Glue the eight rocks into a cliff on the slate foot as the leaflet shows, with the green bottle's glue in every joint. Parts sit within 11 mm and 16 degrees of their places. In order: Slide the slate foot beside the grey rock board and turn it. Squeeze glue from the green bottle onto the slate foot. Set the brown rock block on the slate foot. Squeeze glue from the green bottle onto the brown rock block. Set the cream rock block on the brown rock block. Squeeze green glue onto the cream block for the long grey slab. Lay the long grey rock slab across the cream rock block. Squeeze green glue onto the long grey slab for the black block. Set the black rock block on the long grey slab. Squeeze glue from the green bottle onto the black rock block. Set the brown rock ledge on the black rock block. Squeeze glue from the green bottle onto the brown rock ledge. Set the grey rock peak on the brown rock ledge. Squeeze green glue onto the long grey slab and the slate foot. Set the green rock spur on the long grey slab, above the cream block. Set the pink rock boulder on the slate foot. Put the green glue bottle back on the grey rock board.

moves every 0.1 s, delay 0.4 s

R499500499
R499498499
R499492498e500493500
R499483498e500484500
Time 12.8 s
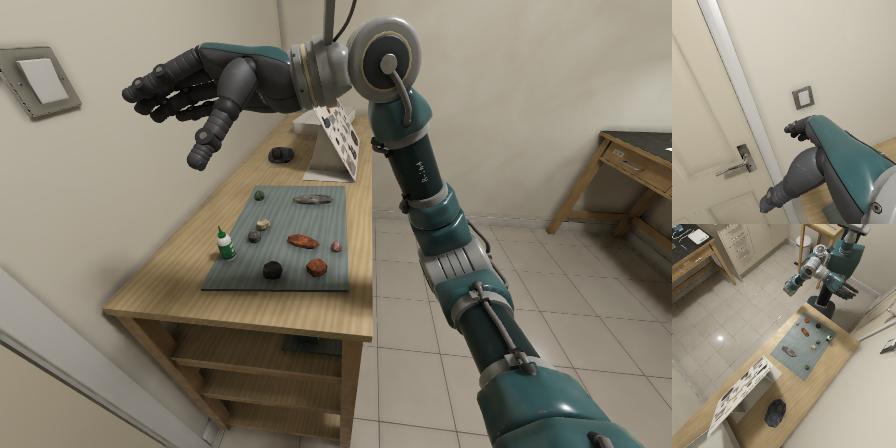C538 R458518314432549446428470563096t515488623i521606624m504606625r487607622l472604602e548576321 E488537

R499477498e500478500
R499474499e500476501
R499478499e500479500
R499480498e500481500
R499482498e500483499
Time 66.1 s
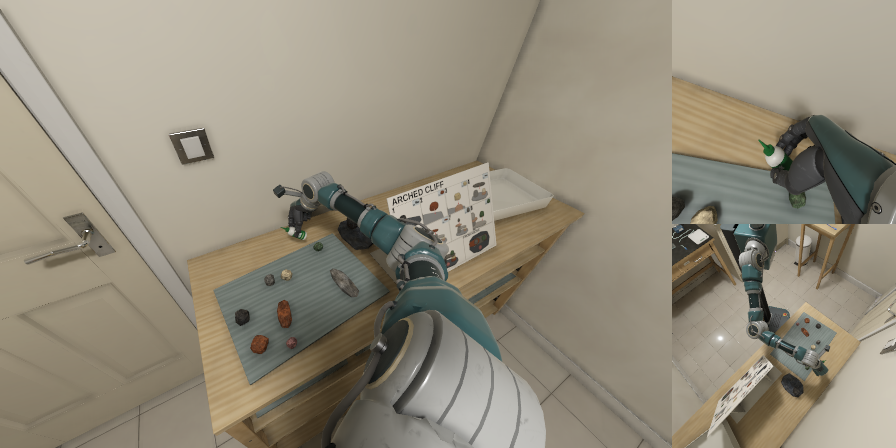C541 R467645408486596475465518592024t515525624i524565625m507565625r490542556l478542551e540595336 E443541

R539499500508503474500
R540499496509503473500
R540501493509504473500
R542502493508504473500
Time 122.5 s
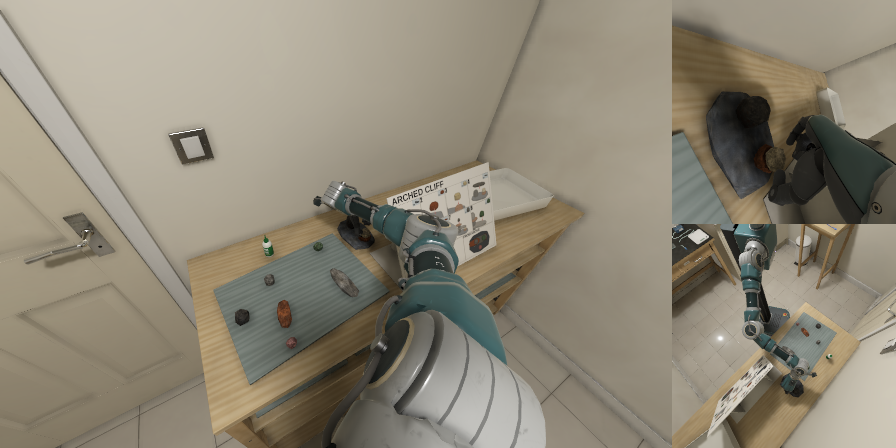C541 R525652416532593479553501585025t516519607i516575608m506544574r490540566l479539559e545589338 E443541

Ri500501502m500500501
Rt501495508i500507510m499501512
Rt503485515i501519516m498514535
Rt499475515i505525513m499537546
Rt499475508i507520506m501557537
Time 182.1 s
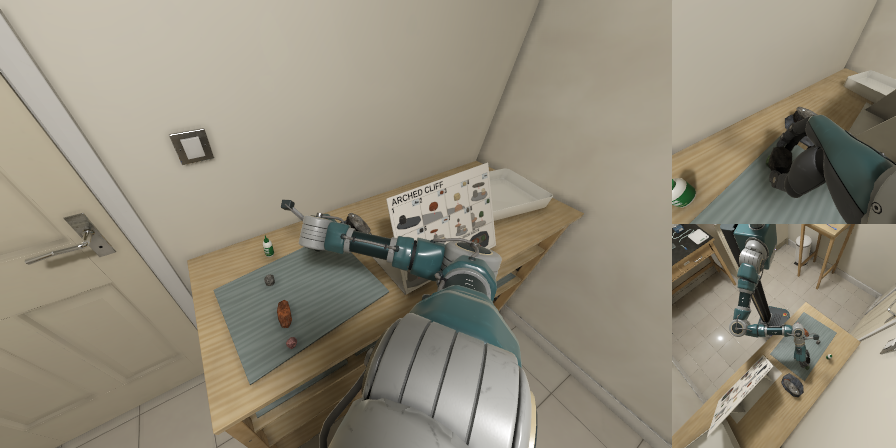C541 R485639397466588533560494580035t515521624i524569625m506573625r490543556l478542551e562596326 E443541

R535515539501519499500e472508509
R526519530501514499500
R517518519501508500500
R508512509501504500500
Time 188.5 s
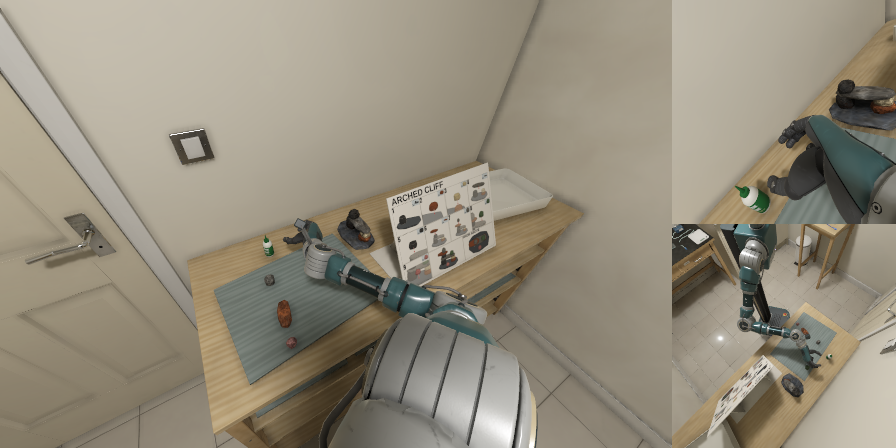C541 R462644398422543544550501587052t515514624i524580626m506581625r490540566l478539559e557617311 E443541

hold
R501499500500500500500
R499500500t500503500i500497500m500497500
R491502503i500499500m500499500
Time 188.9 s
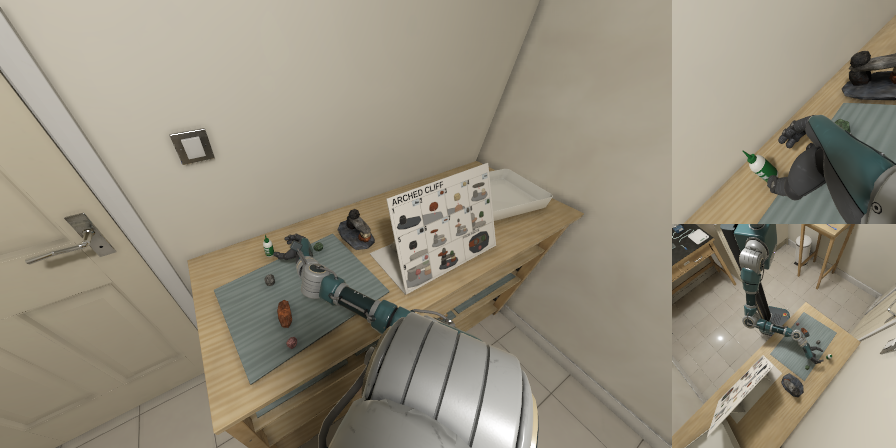C541 R455652393417537540544500590052t515514624i524580626m506581625r490540566l478539559e550626302 E443541

R483506507t501508499i500496499m500496499r500500499l501500499
R478509510t500501500i500499500m500499500r500500501l501500500e474505508
R478510510t500506500i500496500m500496500r500500499l500500499e473504508
R481507509t500499500i500499500m500499500r500500501l500500501e476503507
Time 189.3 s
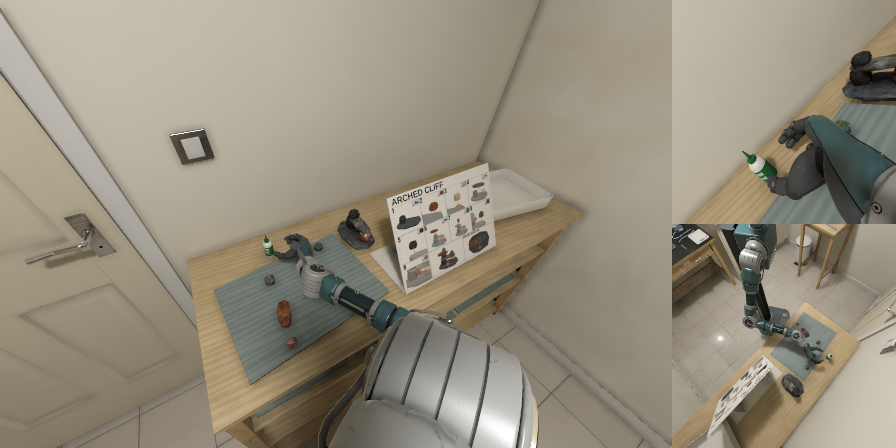C541 R455652394416537540543500590049t515515624i524578626m506579625r490540566l478539559e550626302 E443541

R485502506t500504500i500497500m500498500r499500500l500499500
R492499502t500497500i500501500m500500501r500500501l500500501
R498499500t500498500
hold
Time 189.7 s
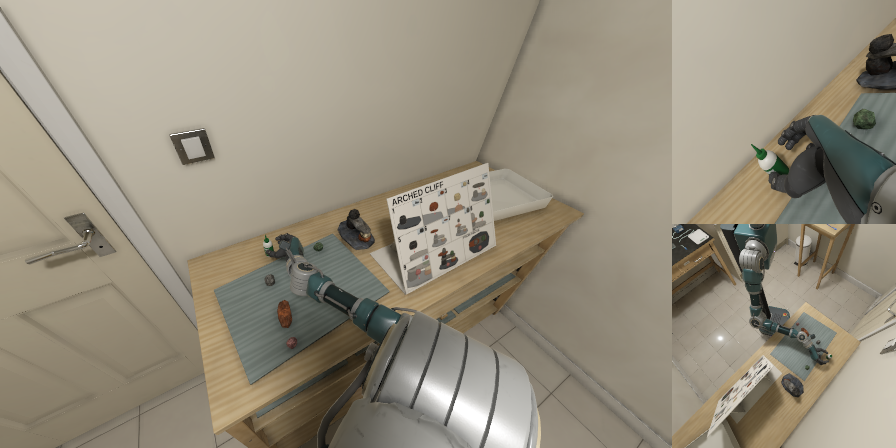C541 R445656398416537540543500590041t515520624i524575626m506576625r490540565l479539559e540628305 E443541

Rt500503500i500497500m500496499
Rt500505500i500495500m500494499
Ri500495500m500494499
Rt500504500i500495500m500495500
Rt500503500i500495500m500496500
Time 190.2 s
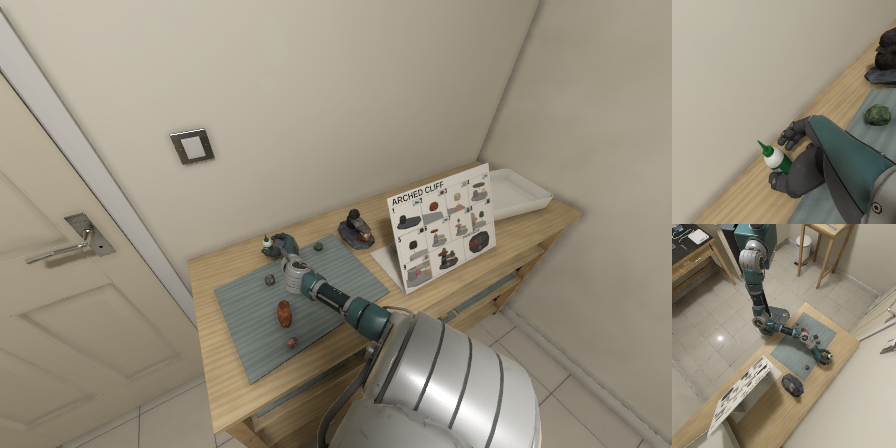C541 R442656399416537540543500590043t515518624i524576625m506576626r490540566l478539560e535629306 E443541

Rt500503500i500495500m500496500
Rt500504500i500495500m500495500
Rt500499500i500499500
Rt500503499i500498499m500499499
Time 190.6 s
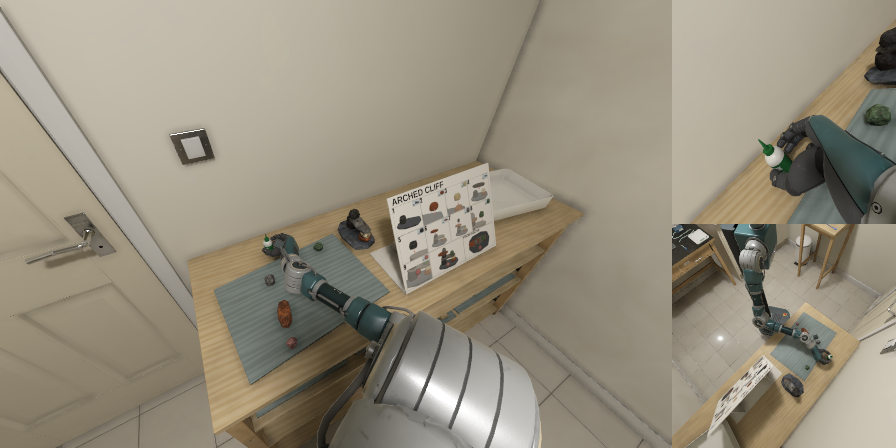C541 R442656399416537540543500590032t515523624i524570625m506569625r490540566l478539560e535629306 E443541

Rt500510498i499495499m500498499r500500498l501500498
Rt501518496i499492498m500495498r500500497
Rt501518496i499491498m499493498l501500497
Rt502518495i499490497m499492497r500500497
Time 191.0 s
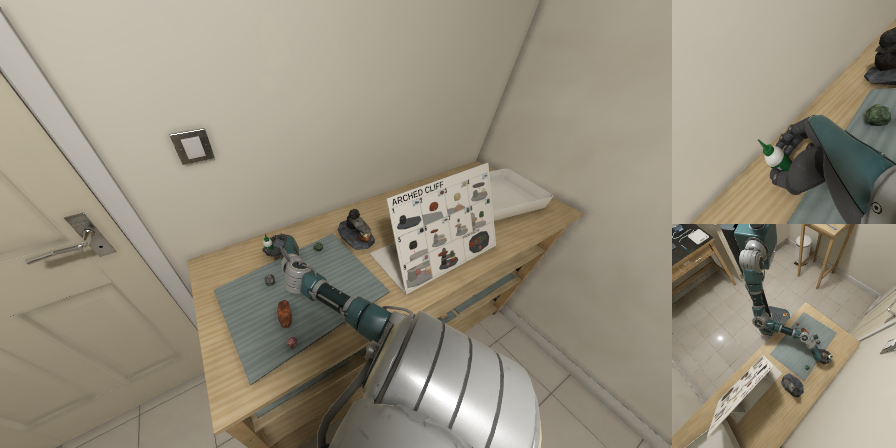C541 R442656400416537540543500590027t515524625i524566626m506565626r490540566l478539560e535629306 E443541

Rm499491497r500500497l501500497
Rm500492497r500500497
Rr500500497l500500498
Ri498490497r500500497l500500498
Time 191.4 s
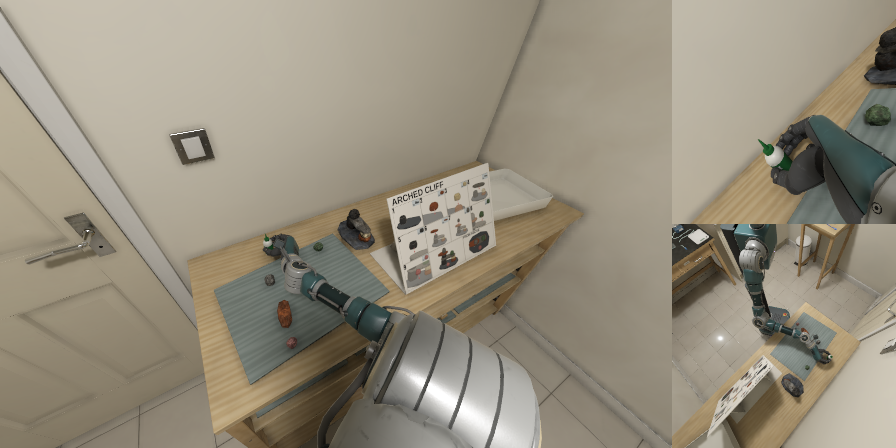C541 R442656400416537540543500590025t515526624i524566626m506565625r490540564l479539558e535629306 E443541

R500497499
R500486499500500498500r500501498l500501498
R503475501499500495500
R514474505497500487500
